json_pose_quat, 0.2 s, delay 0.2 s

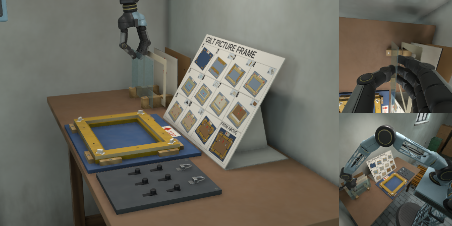R 741 445 180, 11 -1 -99, 99 -8 11, 0, tips 0 -11 175, 30 9 177, 0 9 178, -30 9 178. Base. Camera 26 -1308 538, 42 85 -31, 90 -45 0
{"arm": {"position": [0.741, 0.445, 0.180], "rotation": [0.042, 0.735, 0.675, 0.039], "gripper": 0.000, "thumb": [0.000, -0.011, 0.175], "index": [0.030, 0.009, 0.177], "middle": [0.000, 0.009, 0.178], "ring": [-0.030, 0.009, 0.178]}, "base": [0.000, 0.000, 0.000]}

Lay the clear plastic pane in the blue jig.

{"arm": {"position": [0.738, 0.439, 0.224], "rotation": [0.040, 0.735, 0.675, 0.037], "thumb": [0.000, 0.009, 0.165], "index": [0.030, 0.000, 0.173], "middle": [0.000, -0.001, 0.173], "ring": [-0.030, -0.001, 0.173]}}
